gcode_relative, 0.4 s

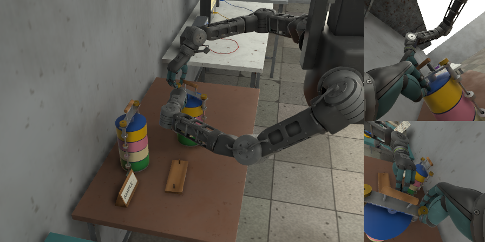R 568 -284 274, 0 0 -100, 78 63 0, 18, tips 12 31 123, 25 63 125, 6 65 125, -10 44 56. L 540 -188 235, -6 -68 -73, 7 72 -68, 0, tips 13 -47 120, 24 -49 125, 6 -54 127, -10 -41 63. Base. Camera 430 1193 1125, 7 -81 -58, -100 -8 -1

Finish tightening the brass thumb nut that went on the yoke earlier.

T1 G91 G1 X0.3 Y0.8 Z0.0 A0.1 B0.0 C-3.3 S2.9
T1 M100 (thumb) 1.2 0.0 -0.1
